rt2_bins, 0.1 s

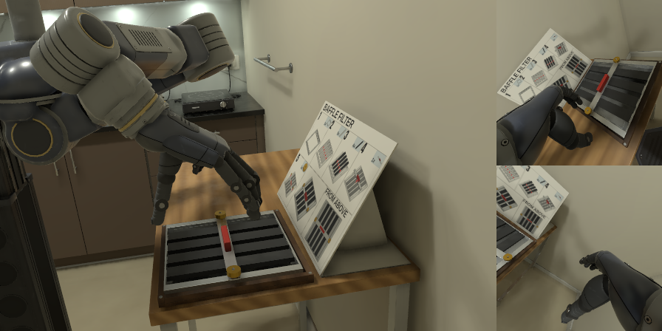R 329 -472 1137, 0 0 -100, 100 0 0, 96, tips 15 -12 123, 21 106 124, 4 106 125, -13 107 122, -28 104 102. L 302 5 1033, 1 -1 -100, -85 52 -1, 60, tips 16 -9 124, 24 -84 125, 6 -85 125, -10 -40 66, -22 -39 59. Base. Camera 317 -968 1370, 14 93 -34, 98 -17 -7

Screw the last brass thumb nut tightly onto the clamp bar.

0 128 128 128 128 128 128 0 128 128 128 128 128 128 128 128 128 128 128 128 128 128 128 128 128 128 128 128 128 95 128 128 128 128 128 128 128 128 128 128 128 128 128 128 128 128 128 128
